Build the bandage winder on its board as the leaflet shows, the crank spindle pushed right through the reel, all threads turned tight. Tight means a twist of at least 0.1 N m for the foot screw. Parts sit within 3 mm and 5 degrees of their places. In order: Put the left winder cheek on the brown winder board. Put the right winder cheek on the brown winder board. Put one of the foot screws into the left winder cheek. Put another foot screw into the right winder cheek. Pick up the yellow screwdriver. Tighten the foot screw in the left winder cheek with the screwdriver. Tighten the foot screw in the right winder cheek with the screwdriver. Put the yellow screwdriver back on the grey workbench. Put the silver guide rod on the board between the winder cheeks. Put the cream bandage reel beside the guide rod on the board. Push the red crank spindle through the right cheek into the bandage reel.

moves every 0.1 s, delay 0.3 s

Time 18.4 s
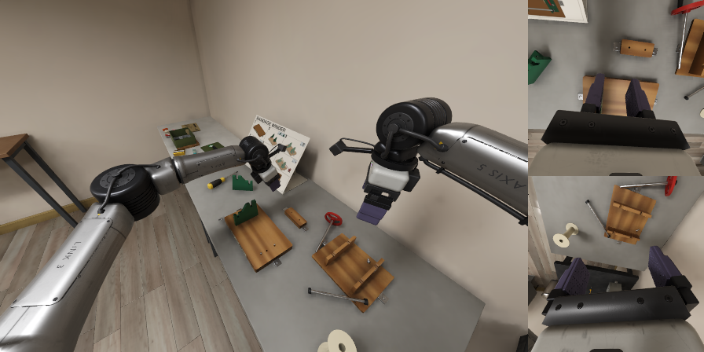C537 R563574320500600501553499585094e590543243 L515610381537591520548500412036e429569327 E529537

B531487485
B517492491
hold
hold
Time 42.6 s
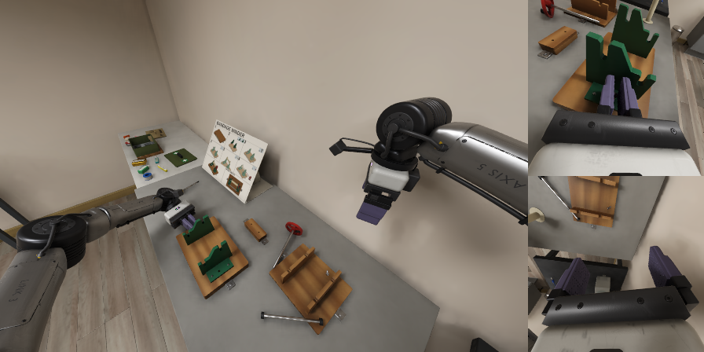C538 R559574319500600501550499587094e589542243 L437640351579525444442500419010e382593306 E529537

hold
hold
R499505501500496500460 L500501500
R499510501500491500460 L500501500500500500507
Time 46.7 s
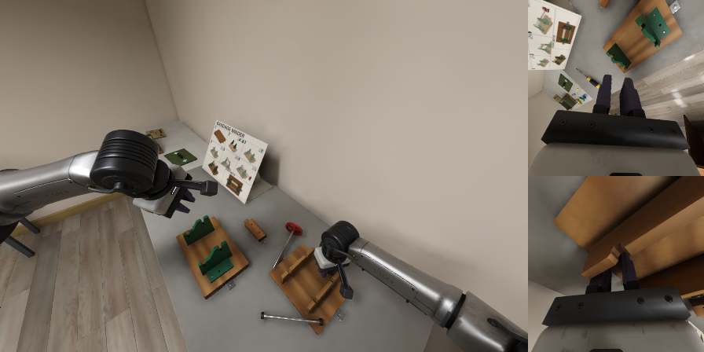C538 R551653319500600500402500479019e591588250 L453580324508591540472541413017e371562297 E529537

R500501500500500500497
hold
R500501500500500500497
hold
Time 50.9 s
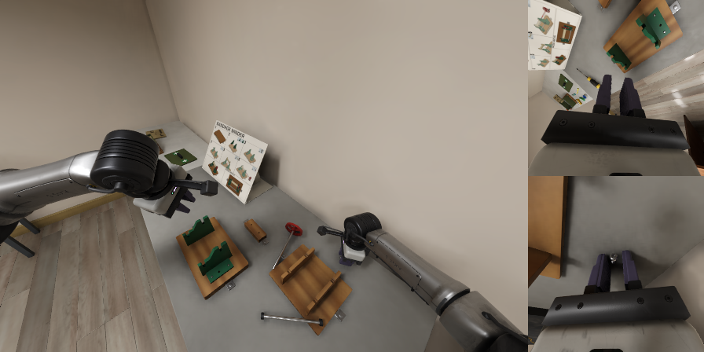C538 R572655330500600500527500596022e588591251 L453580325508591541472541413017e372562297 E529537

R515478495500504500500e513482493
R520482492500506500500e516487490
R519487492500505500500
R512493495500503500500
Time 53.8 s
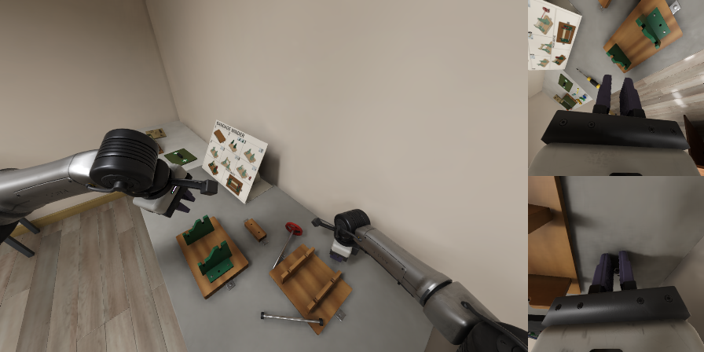C538 R565654333500600500552500586011e583590255 L453580325508591540472541413017e372562297 E529537

hold
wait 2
R499490499
R496478499501500501500
R488464498503500504500
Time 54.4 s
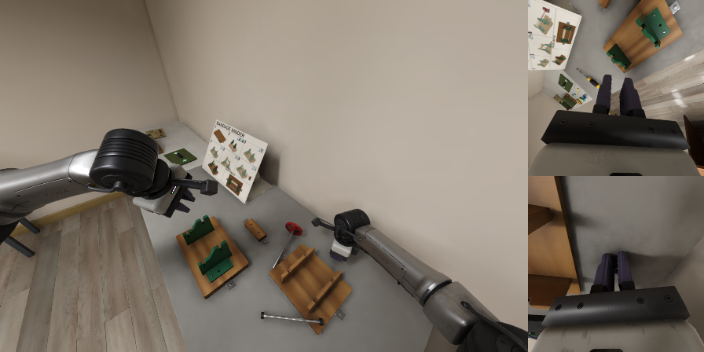C538 R565654333500600500552500586010e583590255 L453580325508591540472541413017e372562297 E529537

R477459496505500508500
R466455495507501511500
R459456493509501513500
R454458492510501514500
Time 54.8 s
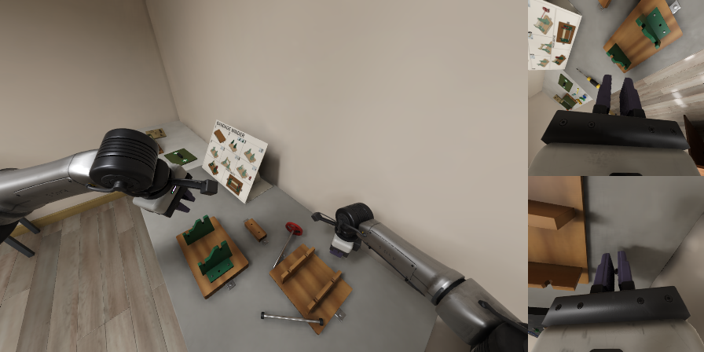C538 R562644332496600503552500585010e586586254 L453580325508591540472541413017e372562297 E529537

R451462491510501516500
R445470491511501518500
R441479490513501519500
R438488489513501520500
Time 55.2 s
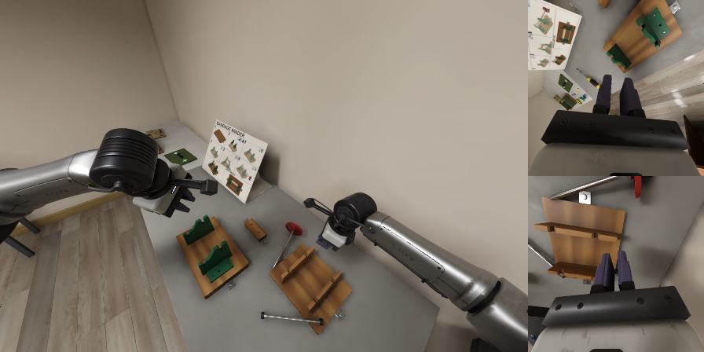C538 R544626329478596516553498585010e592579250 L453580324508591540472541413017e372562297 E529537

R438493489513501520500e499517500
R437499489513501520500e495522502
R437502489513501521500e492527503
R438507489513501521500e486535505
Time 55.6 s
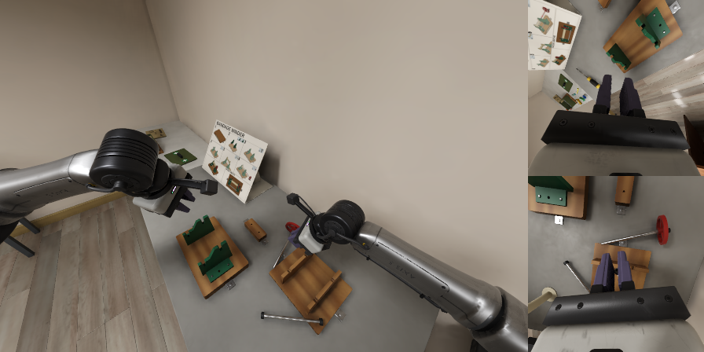C538 R516618324451580535556498583010e594583248 L453580324508591540472541413017e372562297 E529537

R440511488513501520500e482543504
R441517488513500519500e475557501
R444520489512500518500e469567496
R452522492510501516500e465566492
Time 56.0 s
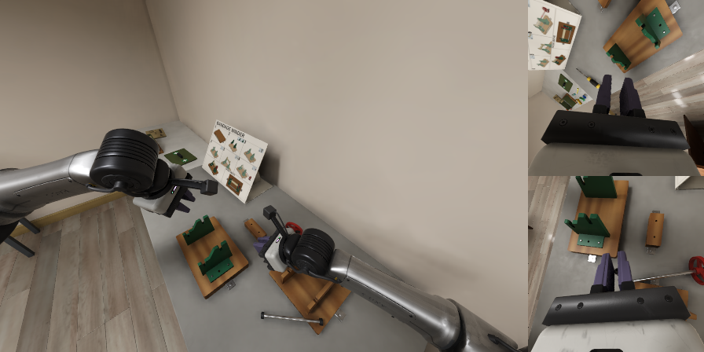C538 R491620319432555549558499582010e589597250 L453580325508591540472541413017e372562297 E529537

R461523495508501513500
R472524499506500508500
R480524502504500505500
R487523504
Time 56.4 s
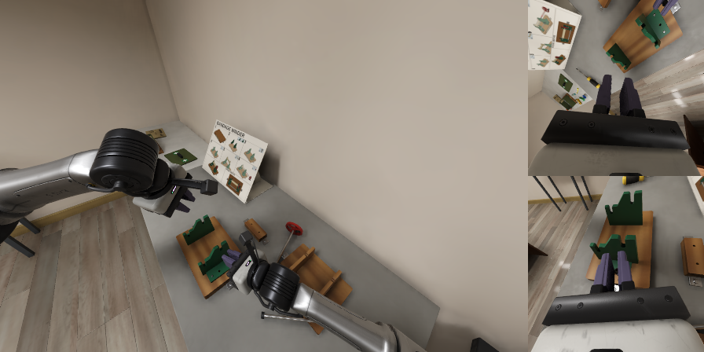C538 R470629316422531555558500581010e575622247 L453580324508591540472541413017e372562297 E529537

R491520504
R495512503
hold
hold
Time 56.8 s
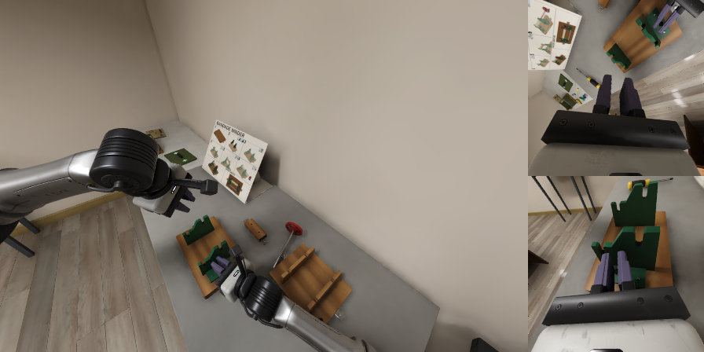C538 R463638317421525556558500581010e568631245 L453580324508591540472541413017e372562297 E529537

hold
R501500501500501500500
R500501501
R499503500
R499505500
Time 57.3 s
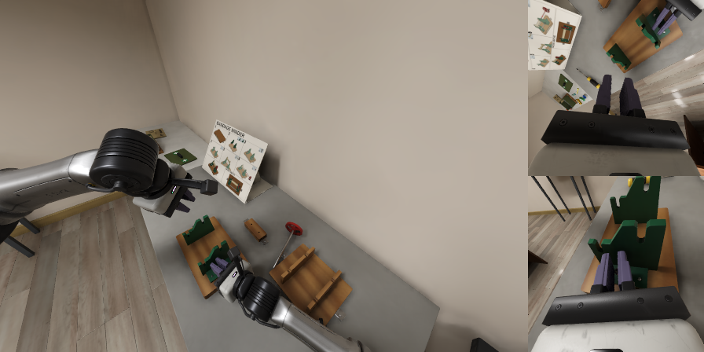C538 R463639317421525556558500581010e567632245 L453580324508591540472541413017e372562297 E529537

R500506500
R501505500
hold
R500501500
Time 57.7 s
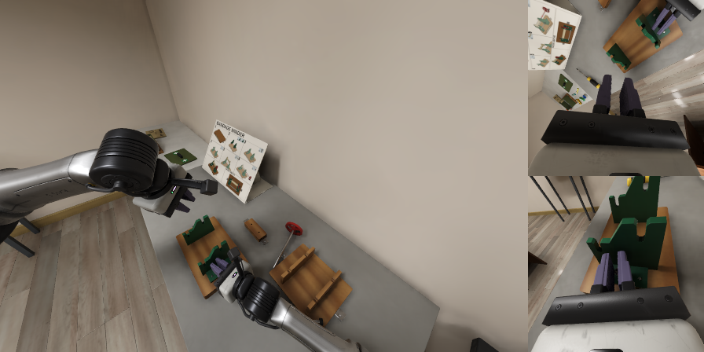C538 R463640317422525557559500581010e566633244 L453580325508591540472541413017e372562297 E529537

hold
hold
R500501500
R500501500500500500507
R500501500
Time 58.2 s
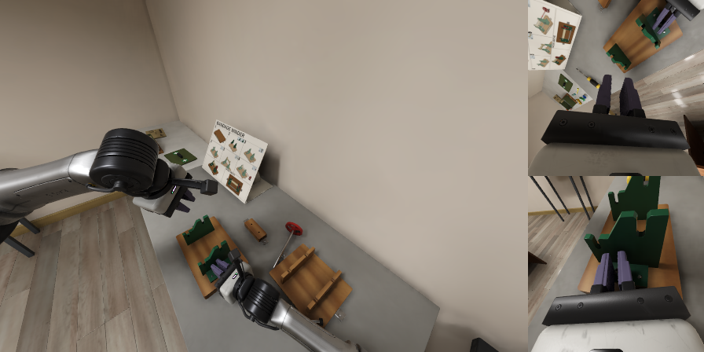C538 R463642317422525557559500581010e566633244 L453580325508591540472541413017e372562297 E529537

hold
hold
R501499500
R505492497
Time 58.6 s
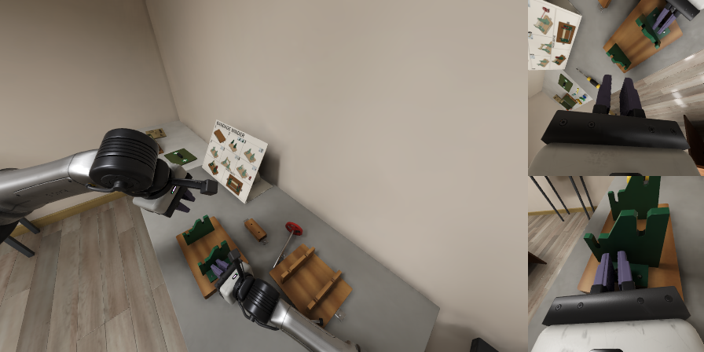C538 R463642317422525557559500581014e566633244 L453580325508591540472541413017e372562297 E529537

R509483494e512494500
R510472493e514489502
R509463494e513485505
R505456496e510481508
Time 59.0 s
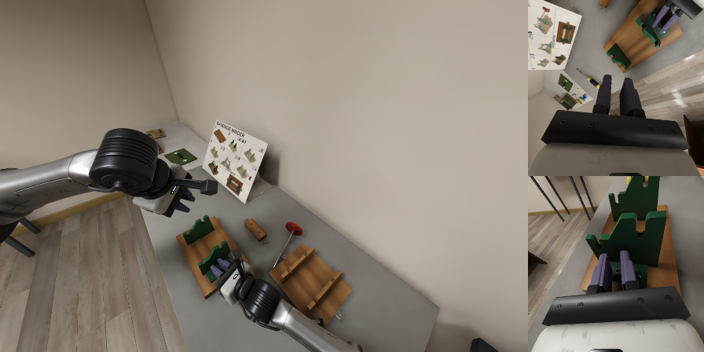C538 R465639316422525557559500581017e568632244 L453580324508591540472541413017e372562297 E529537

R502453498e506478512
R500454499e503476513
R499458500e502477512
R499467500
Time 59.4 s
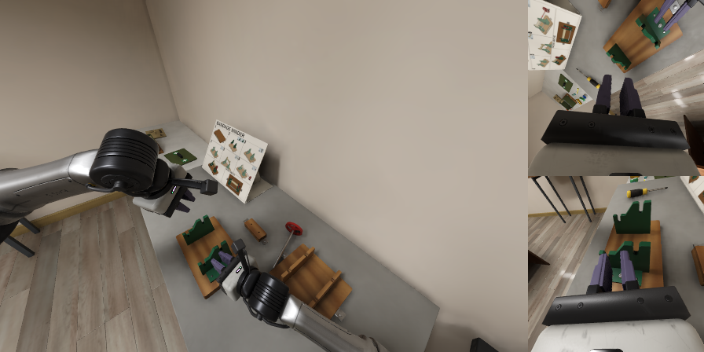C538 R467621314422525557559500581017e573625247 L453580325508591540472541413017e372562297 E529537

R500477500
R500488500
hold
hold
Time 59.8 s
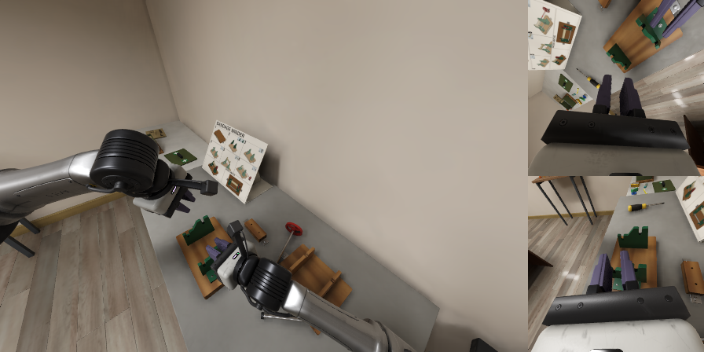C538 R467608314422525557559500581017e573618251 L453580325508591541472541413017e372562297 E529537

hold
R501498500 L500498500
R501491500e501491500 L500491500e501491500
R500483500e500482500 L500483500e501482500
R500478501e500477500 L500477500e501476500
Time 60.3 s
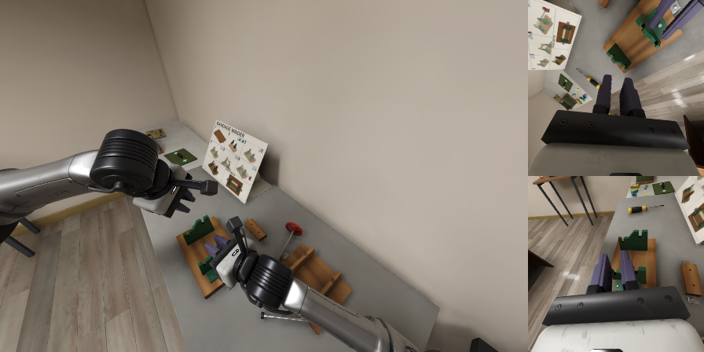C538 R467606314422525557559500581017e573617251 L453580325508591540472541413017e372562297 E529537

R500479501e500478500 L500478500e500477500
R500483500e500482500 L500483500e500481500
R500491500e500489500 L500491500
R500498500
